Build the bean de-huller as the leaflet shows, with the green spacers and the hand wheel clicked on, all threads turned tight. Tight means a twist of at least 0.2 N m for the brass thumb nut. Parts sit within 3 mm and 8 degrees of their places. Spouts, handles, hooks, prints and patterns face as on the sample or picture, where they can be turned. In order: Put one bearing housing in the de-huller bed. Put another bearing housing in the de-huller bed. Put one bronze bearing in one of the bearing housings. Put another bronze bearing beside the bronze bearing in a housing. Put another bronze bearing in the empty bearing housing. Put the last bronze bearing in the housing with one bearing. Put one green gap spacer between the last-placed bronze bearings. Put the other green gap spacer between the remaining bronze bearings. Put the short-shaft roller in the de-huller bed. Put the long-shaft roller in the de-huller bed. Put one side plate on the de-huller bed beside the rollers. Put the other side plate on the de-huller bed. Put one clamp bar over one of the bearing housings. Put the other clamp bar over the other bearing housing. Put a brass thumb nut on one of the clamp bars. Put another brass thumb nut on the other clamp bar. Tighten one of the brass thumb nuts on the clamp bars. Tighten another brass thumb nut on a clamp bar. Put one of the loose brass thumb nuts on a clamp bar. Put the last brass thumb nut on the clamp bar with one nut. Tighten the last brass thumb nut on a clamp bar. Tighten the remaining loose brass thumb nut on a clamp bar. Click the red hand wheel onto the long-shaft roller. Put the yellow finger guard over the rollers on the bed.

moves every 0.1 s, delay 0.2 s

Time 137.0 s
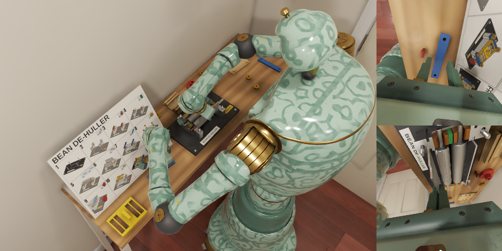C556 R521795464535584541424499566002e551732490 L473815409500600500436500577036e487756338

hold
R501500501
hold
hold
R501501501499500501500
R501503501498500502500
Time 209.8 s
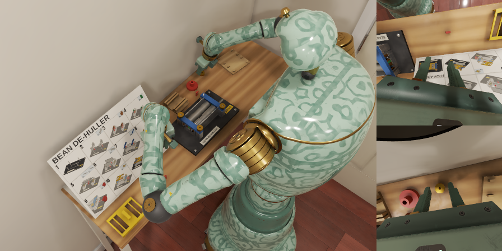C556 R515814537479596519565499576040e595740527 L473790415500600500413500450040e479749344

R501505499500500500500
hold
R501500500
R500500500500500500480
R500500500
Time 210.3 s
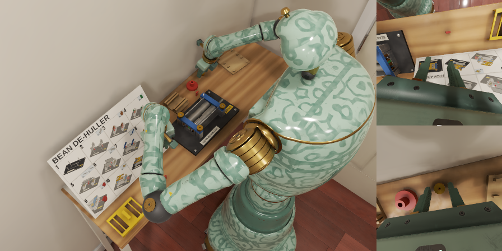C556 R516818536480596518565500576040e595742526 L473790415500600500413500450040e479749344

hold
hold
R501499500500500500495
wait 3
R501490498502489497500 L507501505500484500500
R502480495505477494500 L513503511500467500500
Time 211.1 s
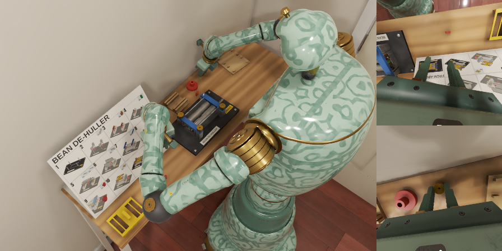C556 R516818536480596518565500576024e595742526 L473790415500600500413500450040e479749344

R505477492507468491500 L515503514500459500500
R508480487507463489500 L515502513500459500500
R509483485506460488500 L515502512500458500500e497502513
R509486483506459488500 L514503511500457500500e498503513
R510489483505459488500 L513503511500457500500e498501512
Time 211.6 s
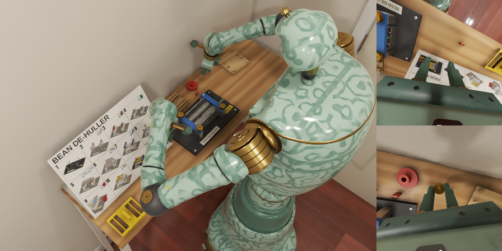C556 R518808532484597518519485597024e596737528 L480791421500600500458500409040e477748348

R510489483505459488500 L513503511500458500500e497499513
R510491483504459488500 L513503511500458500500e497499513
R509491483503459489500 L512502511500458500500e497500513
R509492483503459489500 L512502511500457500500e498500513
R509492483502459488500 L512502510500458500500e498500513
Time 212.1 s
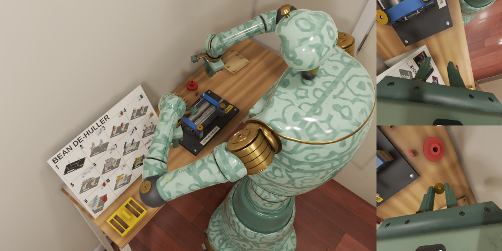C556 R524803523492598518443481580024e595732530 L486793427500600500534500406040e475748355

R509492483502459488500 L512502510500458500500e498499512
R510493483501459488500 L512502510500457500500e498499513
R509493483500459489500 L512502510500458499500e499500513
R508493483500459489500 L513503511500458499500
R508492483499459489500 L513503511500458500500
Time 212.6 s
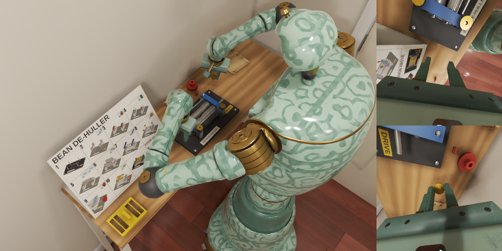C556 R528799514500598518402497517024e593729530 L493795432500600500591500458040e474748362

R507492483498460488500 L512502510500458500500
R506492482498459488500 L512502510500458500500
R505493482498459489500 L512502511500458500500e502501514
R503492481497459489500 L513503511500458500500e503503515
R499492480496459489500 L514503512500457500500e502502516
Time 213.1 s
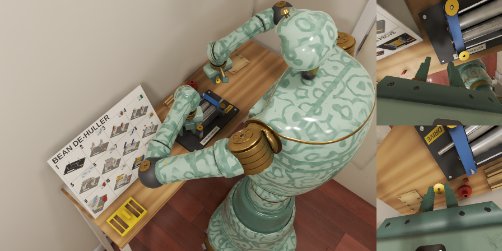C556 R532795505507598518418516445024e589727529 L499796438500600500594500533040e474747370

R493493482495460489500 L514503512500457500500e502500517
R488494485494460488500 L514502513500458500500e502499517
R484497489494460489500 L515503512500460500500e503500517
R480499493493459489500 L514503512500463500500e503501516
R477501495493460489500 L509501508500477500500
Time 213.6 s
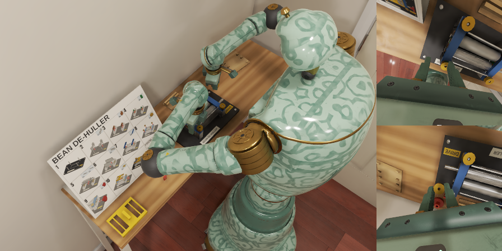C556 R529792496515597517483520403024e581727525 L506798445500600500543500590040e475748379

R477504496493461490500
R481509496493464491500 L500499500501499500500
R486513497494471493500
R493510499496483496500
hold
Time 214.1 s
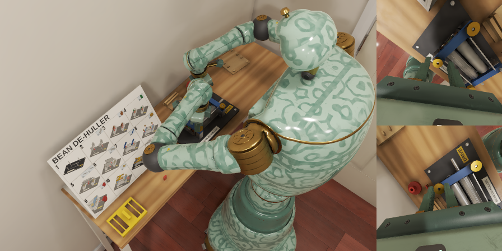C556 R517795494522596517552503415024e570733515 L509799448500600500517500599040e476748383

L501500499
hold
hold
hold
R500503499500499500500 L502503499500500500494
R500506498 L503505499
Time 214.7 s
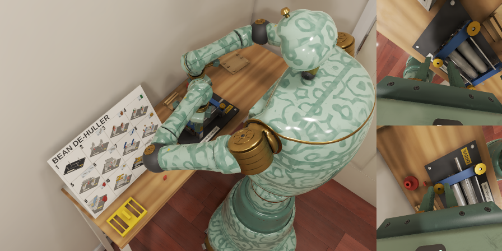C556 R516797494522596517560500420024e569735513 L510799447500600501517499599040e476748383

R501506498 L503507498499500500500
R500504499 L503506498
R500505500
R500505499 L501501500
R501504499
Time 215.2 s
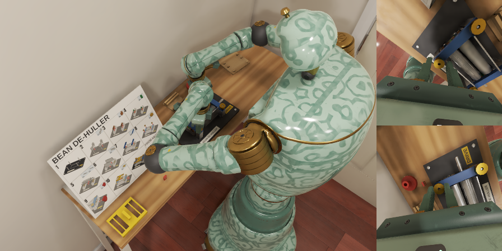C556 R516799493522596517561500421024e569737512 L511801447500600500517500599034e477750383

R500503500
R500502500
hold
hold
R500501500500500500511
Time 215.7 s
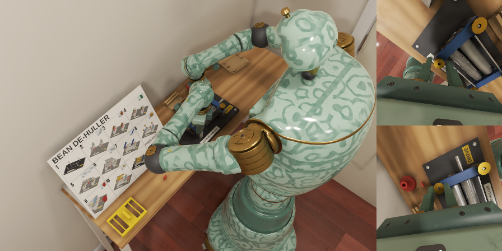C556 R516801493522596517561500421023e569738511 L511802447500600500517500599034e477750383

hold
hold
hold
hold
R501499500497500504500
R500499500494500508500
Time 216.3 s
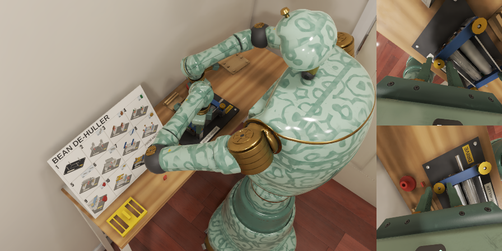C556 R516802493522596517561500421034e569739511 L511802447500600500517500599034e477750383

R500499501492500510500
R501500500492500510500
R501499500492500510500
R500499500493500509500
R500499500496500506500
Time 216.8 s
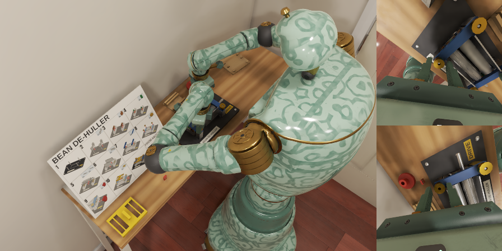C556 R516801493509599507561500421034e577742516 L511802447500600500517500599034e477750383

hold
hold
hold
hold
R500500499500512500485 L501499500500512500486
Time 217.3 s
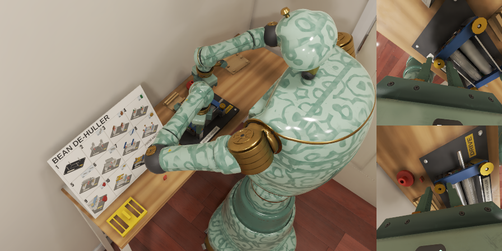C556 R516801493500600501561501421034e583744519 L511802447500600500517500599034e477750383

R500500499500526500500 L501499500500525500500
R500500500500540500500 L500500500501540500500
R500500501500550500500 L500500500501550500500e504506497
R500500500500555500500 L500500500500555500500
R500500500500556500500 L500500500500556500494
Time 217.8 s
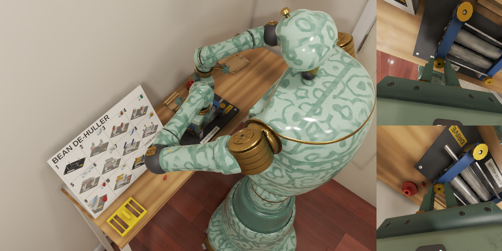C556 R516801493500600501521500402023e582743519 L511802447500600500558500582025e477750383

R500500500500556500500 L500500500500557500500e504506498
R500500500501557500500 L500500500500557500500
R500500499501556500500 L500500500500556499500
R500500499500557500500 L500500500500556499500e503506498
R500500499500557500500 L500500500501557499500
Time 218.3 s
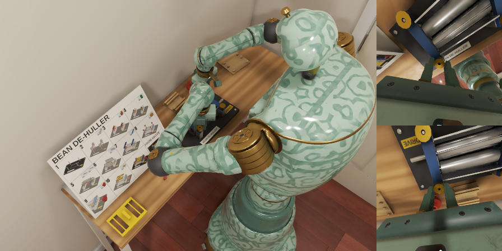C556 R516801493500600501426501432023e582740520 L511802447500600500600500492025e479753382

R499500499500556500500 L500500500501556500500
R499500499500556500500 L500500500501557500500e504506499
R499500499500557500500 L500500500500557500500
R499500499500557501500 L500500500500556500500e505506499
R498500499501557501500 L500500500501557499500
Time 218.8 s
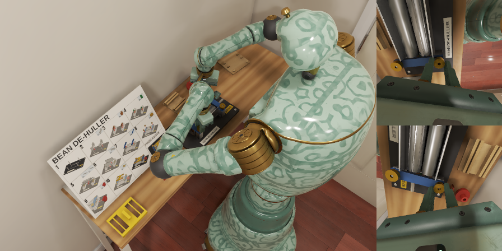C556 R517801493501600501405500530023e581738521 L511802447500600500543500410025e481755381

R498500499501556500500 L500500500501557499500
R498500499500557501500 L500500500500557500500e505506500
R498500499500556501500 L500500500500556500500
R498500499500552501500 L500500500501552500500
R498500500500534501500 L500500500501534500500
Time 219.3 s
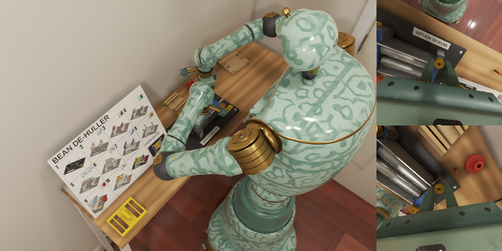C556 R517801493501600501469499595023e580735522 L511802447500600499452499412025e483758381

hold
L500500500500502499500
hold
hold
R498500500501497501510 L500500500500497500510
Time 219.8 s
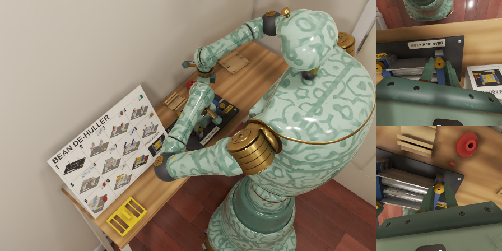C556 R517801493501600501518499598023e580733522 L511802447500600500415500447025e484759381

R498500500500491501508 L500500500500491500506
R498500500500472500500 L500500500500473500500e500500499
R500500500500454500500 L500500500500454500500
R500499499500446500500 L501499500500445500500
R500500500500444500500 L500499500500444500500e496496500
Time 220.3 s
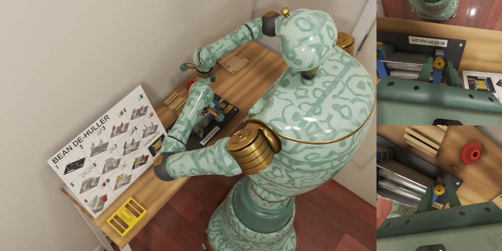C556 R516801493501600501490499600031e579734522 L511802447500600500433500425031e484759381

R500500500500444500500 L500500500500444500500
R501500500500443500500 L500501499500443500500
R500499500500444500500 L500500499500444500500e497496501
R500500499500444500500 L500499500499445500500
R500500499500443500500e503509497 L500500500499444500500e498496502
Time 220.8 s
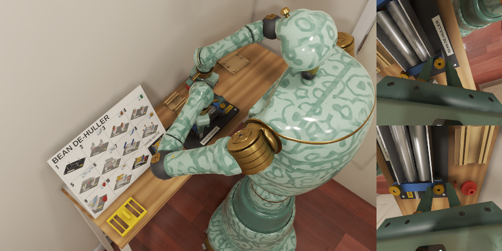C556 R516801493500600501409500542031e580737521 L511802447500600500531500405031e481756381

R500500500499444500500 L501500500500444500500
R501501500499444500500 L501500499500443500500
R501500500500444500500 L500500499500443500500e497497501
R500500500500444500500 L500500500500444500500
R500500499500444500500 L500500500499444500500
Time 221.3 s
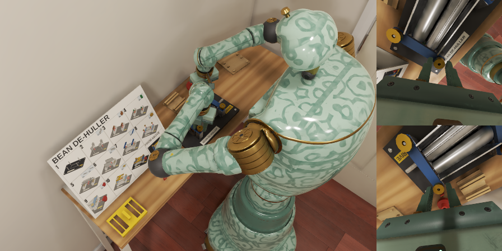C556 R516802493500600500418500443031e582740520 L511802447500600500598500479031e480754382

R500500499500444500500 L500499500499444500500e498496502
R501500500500443500500 L501500500500444500500
R501500500500443500500 L501500500500444500500
R500500500500446500500 L500500500500446500500e498496501
R500499500499458500500 L500500500500457500500
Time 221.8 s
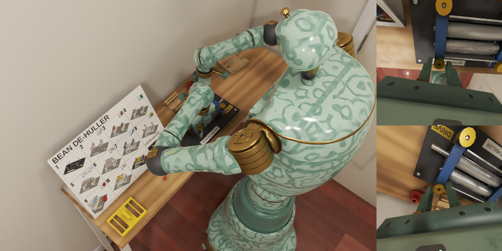C556 R516802493501600501509501400031e582743519 L511802447500600500568500573031e478752382

R500499500499473500488 L500500499500473500489
R501500500500497500500 L500499499500497500500
R500500500501520500500 L501499500500519500500
R500500501501539500500 L501499500500539500500e503505499
R500500501501551500500 L501499500500551500500
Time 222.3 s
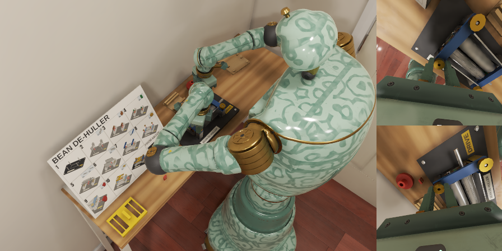C556 R516802493501600500551500414023e582744519 L511803447500600500528500596025e477750382

R500500500501556501500 L501499500500555500494
R500500500501556501500 L501499500500556500500e503505498
R500500500501556500500 L501499499500557499500
R500500499500557500500 L500499499500557499500
R500500499500556500500 L500499499501557500500
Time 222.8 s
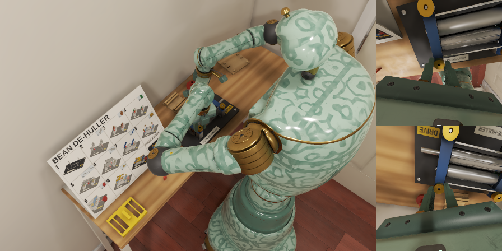C556 R516802493500600501460501408023e582742520 L511803447500600500594500533025e479753382

R500500499500556500500 L500499499501557500500e504506498
R500500499500556500500 L500499499500556500500
R500500499501557500500 L500499500500556500500
R499500498501557500500 L500499500500557500500e503504499
R499500498500557500500 L499499500500557500500
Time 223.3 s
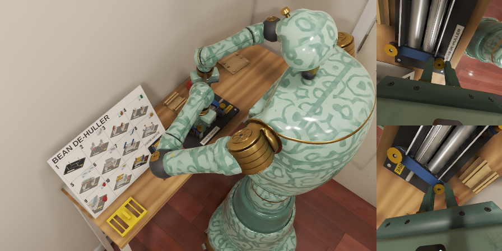C556 R516802493500600501401500488023e582739521 L511803447500600500576500435025e480755381

R499500498500557501500 L499499500500557500500e504505499
R498500498500556501500 L499499500500556500500
R498500498500556501500 L499499500500556500500
R498500499500556501500 L499499500501556500500e504505499
R498500499500556501500 L499499501501557499500
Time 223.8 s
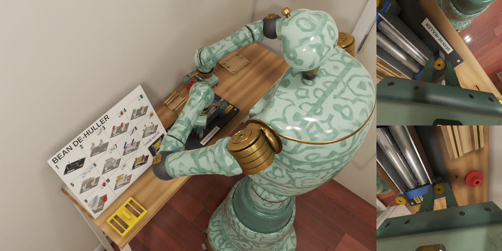C556 R517802493501600501440499580023e580736521 L511803447500600500482500402025e482757381

R497500499500553501500 L499499501500553499500
R497500499500534501500 L499499501501533500500e503504500
L499499501501512500500
R497500500500502501500
hold
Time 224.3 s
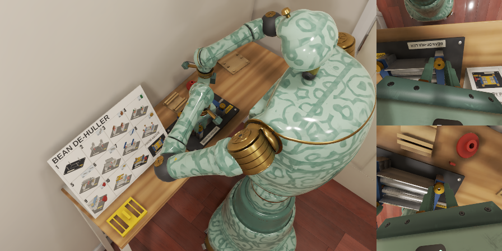C556 R517802493501600501518499598023e580734522 L511803447500600499416500446025e484759380

R497500500500499501510 L500499501501499500510
R497500500500497501508 L499499501500497500506
R498501500500491500500 L500500500500491500500
R500500499500472500500 L501500500500472500500
R501499499500454501500 L501499499500454500500e498497500
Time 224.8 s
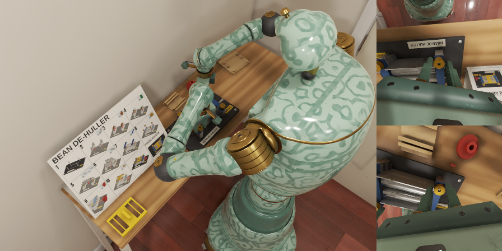C556 R516802493501600501515499599031e579734522 L511803447500600499417500444031e484760381

R501499500500446500500 L500499499500446500500
R501500500500444500500 L501500500500444500500
R500500500500444500500e503509498 L500500500499444500500e497495502
R500499500500443500500 L500500500499443500500
R500499499500444500500 L501500500500444500500
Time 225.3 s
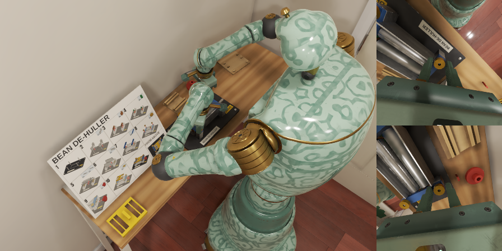C556 R516802493501600501443500582031e580736521 L511803447500600500479500402031e482758381

R500499500500445500500 L500499499500444501500e497496500
R501500500500444500500 L500499499499444500500
R501500500500444500500 L500500500499444500500
R500500500500444500500 L500500500500444500500e498497501
R500500500500444500500 L500499500500444500500
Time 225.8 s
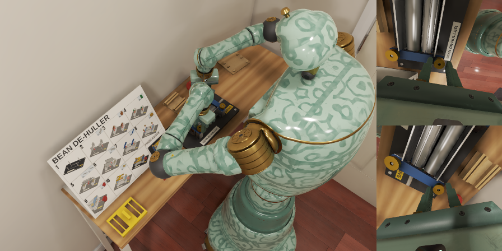C556 R516802493500600501402500481031e581739520 L511803447500600500581500441031e481755381

R500499499500444500500 L501499499500444500500
R500499499500443500500 L500499500500443500500e498496501
R500500500500443500500 L500500500500443500500
R501500500499443500500 L500500500499443500500
R501499500499444500500 L501499500499444500500e498497502
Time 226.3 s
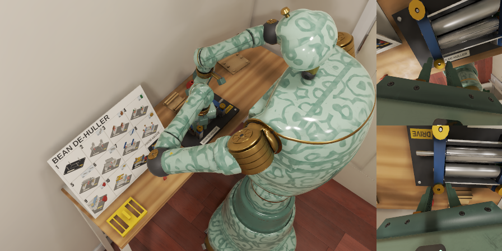C556 R516802493500600501467501406031e582741520 L511802447500600500592500540031e479753382

R500499500500446500500 L501499500500447500500
R500500500500458500500e501506497 L501500499500458500500
R500500499500473500488 L500500499500472500489
R501500500500497500500 L500499500500496500500
R500499500500519500500 L500499500500519500500
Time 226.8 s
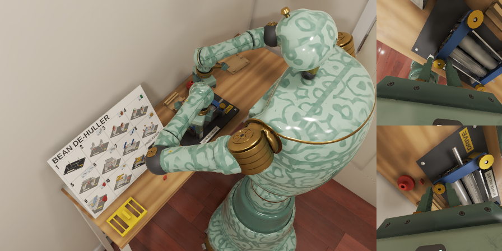C556 R516802493501600500553500416031e583744519 L511803447500600500526500597031e478751382

R500499501501539500500 L500499500500539500500
R500499501501551500500 L500499500501551500494e503506499
R500499500500556500500 L500499500501556500500
R500499500501556500500 L500499500501556500500
R500499500501556500500 L500499500500557500500e504504498
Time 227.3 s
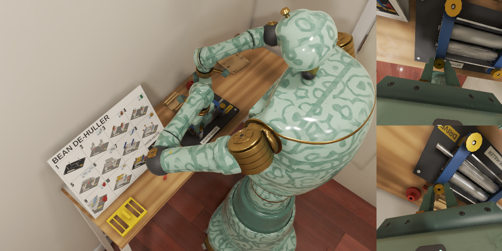C556 R516802493500600500501500400023e582743519 L511803447500600500573500569025e478752382

R500499499500556500500 L500499500500557500500
R500499499500557500500 L500499500500557500500
R500499499501557500500 L500499500501557499500e503505499
R500499499501556500500 L500499500501556499500
R500499498500556500500 L500499500501556500500
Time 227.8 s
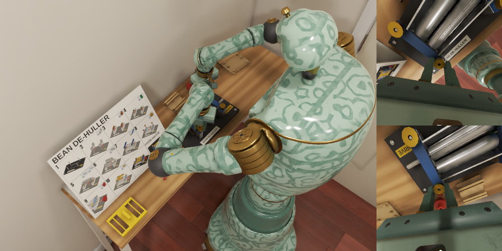C556 R516802493500600501414501450023e582741520 L511803447500600500596500471025e480754382

R499499498500556500500 L500499500500556500500e504505500
R499499498500556500500 L500499500500556500500
R499499498500556501500 L500499500501556500500
R498499498500557501500 L500499500501557500500e504505499
R498499498500556501500 L500499500501557500500
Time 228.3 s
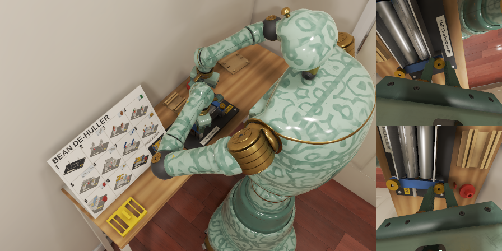C556 R517802493501600501413500549023e581738521 L511803447500600500523500403025e481756381

R498499499500556501500 L500499500501556499500e505506499
R498499499500556501500 L500499500500556499500
R497499499501553501500 L500499500500553500500
R497499499501534500500 L500499500501534500500
R497499500500513501500
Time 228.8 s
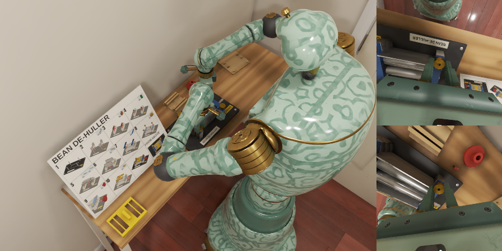C556 R517802493501600501498499600023e580735522 L511803447500600499428500431025e483759381

R497499500500502501500 L500499500500502499500
hold
hold
R497499500500497501510 L500499500500497500510
R497499500500490501508 L500499500500491500506e502501500
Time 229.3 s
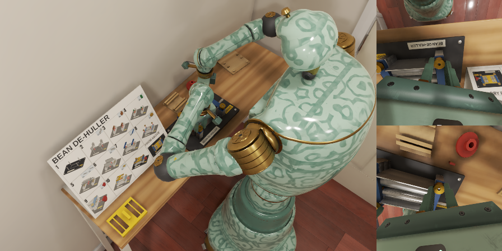C556 R517802493502600501519499598023e580734522 L511803447500600499415500447025e484759381

R499500499500472500500 L500499500500473500500
R501500499500454500500 L501500500500454500500
R501500500500445500500 L500500500500445500500e496496500
R501499500500443500500 L500500500500444500500
R500499500500444500500 L500499500500444500500e497497501
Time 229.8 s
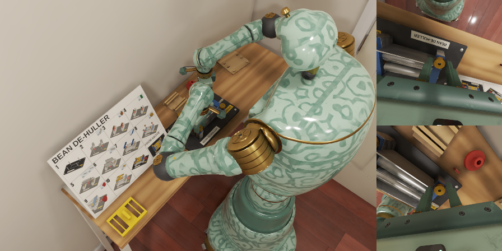C556 R516802493501600501470499595033e580735521 L511803447500600500450500413031e483758381

R500500500499444500500 L500499499499443500500
R501500500499444500500 L500500499499444500500
R501499500500444500500 L500500500499444501500e497496501
R500499500500443500500 L501499500500443500500
R500500499500443500500 L501499499500443500500
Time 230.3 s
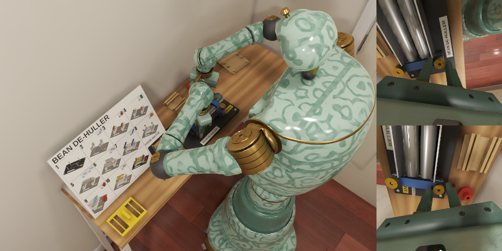C556 R516802493501600501403500523031e581738521 L511803447500600500549500413031e481756381

R500500499500444500500 L500499499500444500500e497496501
R500499500500444500500 L500500500499444500500
R500499500500444500500e503508497 L500500500499444500500
R500499500499444500500 L500499500500444500500
R501500500499444500500 L500499500500444500500e498498500
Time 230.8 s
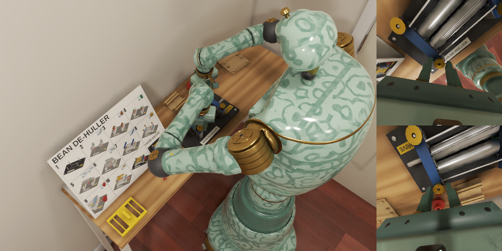C556 R516802493501600501432501427031e581740520 L511803447500600500600500499031e479754382

R501500500500443500500 L500500500500443500500
R501500500500444500500 L501500500500444500500
R500499499500446500500 L501499500500446500500e498496501
R500499499500457500500 L500499499499457500500
R500500500500473500488 L500500499499472500489
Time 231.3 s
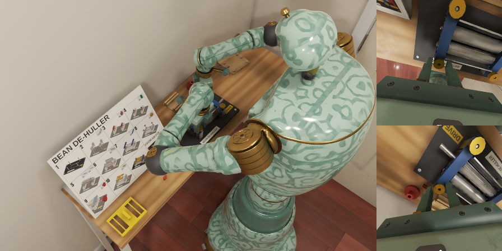C556 R516802493501600501528500404031e582743519 L511802447500600500552500586031e478751382

R500500500500497500500 L500500500500496500500
R500500500500519500500 L501500500500519500500
R500500501500538501500 L501500500500539500500e503505498
R500500500500551501500 L501500500501551500494
R500500500500556500500 L501500500501556499500
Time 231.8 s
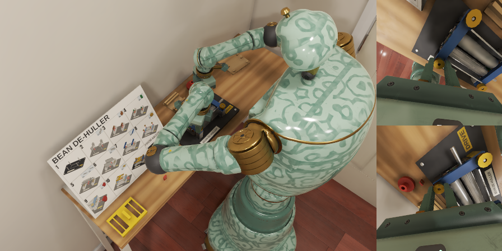C556 R516802493501600501546500411023e582744518 L511802447500600500533500594025e477750383

R500500500500557500500 L501500500500557499500e503505498
R500500500500556500500 L500500500500556500500
R500500499501556500500 L500500500501556500500
R500500499501557500500 L500500500500557500500e503506498
R500500499500556500500 L500500499500556500500
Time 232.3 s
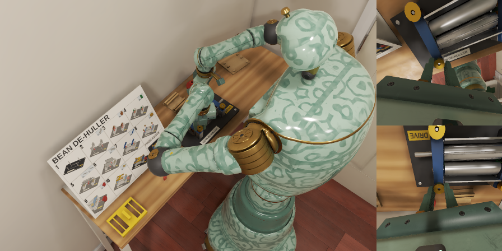C556 R516802493500600500442500419023e582742520 L511802447500600500599500512024e479753382

R500500499500556500500 L500500500500556499500
R500500499500557500500 L500499500500557499500e504505498
R499500498500556500500 L500499500501556500500
R499500498500556500500 L499499500501556500500
R499500498500557500500 L499499500501557500500e503505499
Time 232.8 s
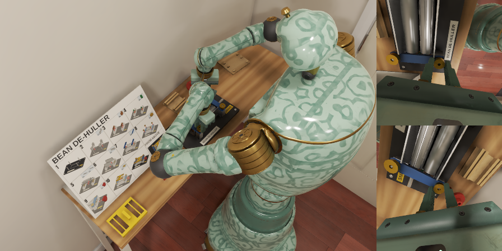C556 R517802493500600501400500509023e581739521 L511803447500600500561499421024e481755381

R498500498500556501500 L499499500501556500500
R498500499500557501500 L499499500501557500500
R498500499500556501500 L499499500501556500500e505505499
R498500499500557501500 L499499501501557500500
R498500499501553501500 L499499501501553500500
